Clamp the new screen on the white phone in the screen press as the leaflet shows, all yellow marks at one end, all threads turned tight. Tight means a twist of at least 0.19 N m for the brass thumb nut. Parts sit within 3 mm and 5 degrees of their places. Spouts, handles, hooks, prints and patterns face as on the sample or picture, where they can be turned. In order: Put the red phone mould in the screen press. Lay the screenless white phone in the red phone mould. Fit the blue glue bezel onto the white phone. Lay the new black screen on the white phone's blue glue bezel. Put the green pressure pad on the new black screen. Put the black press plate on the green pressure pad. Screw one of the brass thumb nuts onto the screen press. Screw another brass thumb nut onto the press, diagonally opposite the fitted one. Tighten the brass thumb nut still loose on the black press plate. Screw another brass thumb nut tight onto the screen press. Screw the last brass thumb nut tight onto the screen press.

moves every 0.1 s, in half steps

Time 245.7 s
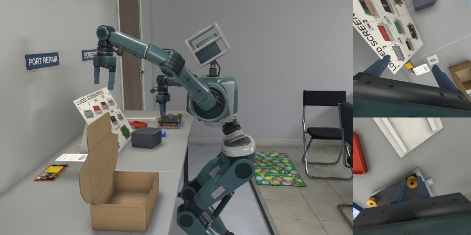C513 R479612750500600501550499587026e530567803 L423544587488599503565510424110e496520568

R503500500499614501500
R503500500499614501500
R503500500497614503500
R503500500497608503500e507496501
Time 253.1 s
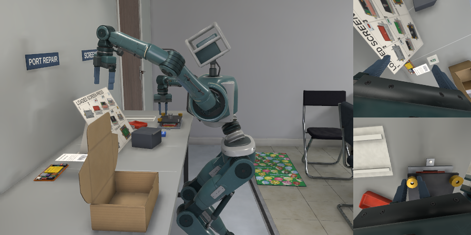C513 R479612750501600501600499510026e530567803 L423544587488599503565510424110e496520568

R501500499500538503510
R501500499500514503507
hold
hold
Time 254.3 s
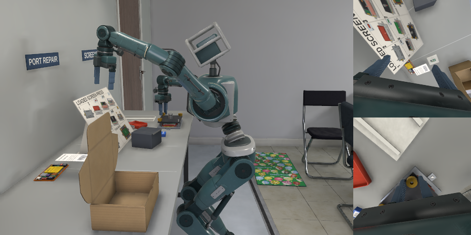C513 R479612750500600500555500584033e531568803 L423544587488599503565510424110e496519568

R500500500501386501500
R500502500501386499500
R500500500501386499500
R500500500501384499500e500494500 Le501500501
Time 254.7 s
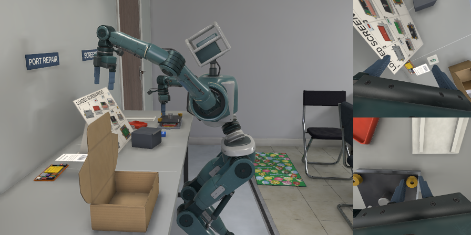C513 R479613750500600500474500597033e531568803 L423544587488599503565510424110e496519568

R500500500500386500500
R500500500500384500500
R500500500500384500500
R500500500501386501500
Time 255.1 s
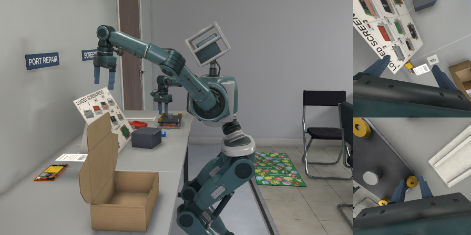C513 R479613750500600500411500546033e531568803 L423544587488599503565510424110e496519568

R500500500503384500500
R500500500501384499500
R500500500501384499500
R500500500500386500500e501496501
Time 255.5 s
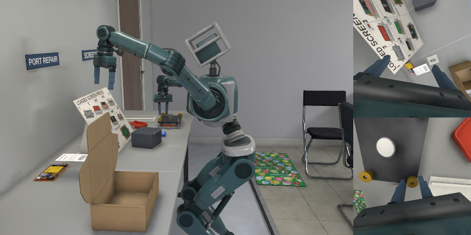C513 R479613750500600500406500465033e531568803 L423544587488599503565510424110e496519568

R500500500500386500500
R500500500501386499500
R500500500503386500500
R500500500500386500500
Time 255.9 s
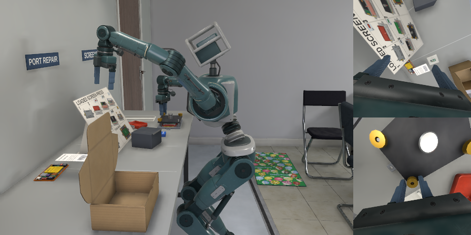C513 R479613750500600501463501407033e531568803 L423544587488599503565510424110e496519568

R500500500500384500500
R499500501501386499500e500496500 Le501500501
R500500500503394500500
R500500500501424501500
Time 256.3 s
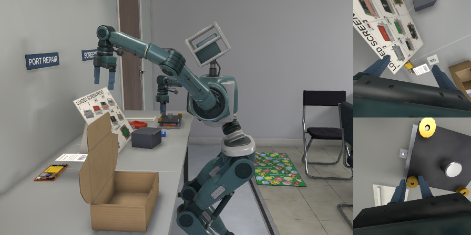C513 R479613750500600501542500409033e531568803 L423544587488599503565510424110e496519568

R500500500500460500500
R500500500500486500500
hold
hold
